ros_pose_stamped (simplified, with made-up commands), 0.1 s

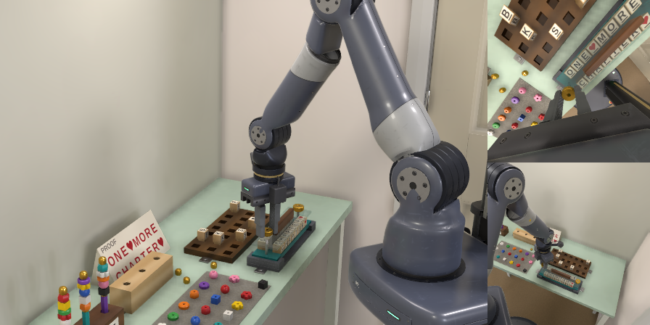R 217 -332 86, 0 0 -100, -98 -17 0, 24. Base. Camera 940 1095 836, -40 -85 -35, -91 42 2
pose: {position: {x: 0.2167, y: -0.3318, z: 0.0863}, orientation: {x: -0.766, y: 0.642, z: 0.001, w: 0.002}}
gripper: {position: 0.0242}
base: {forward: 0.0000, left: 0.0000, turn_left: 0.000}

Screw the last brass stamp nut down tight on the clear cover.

pose: {position: {x: 0.2172, y: -0.3313, z: 0.0819}, orientation: {x: -0.766, y: 0.643, z: 0.001, w: 0.001}}
gripper: {position: 0.0004}
base: {forward: 0.0001, left: 0.0002, turn_left: 0.000}
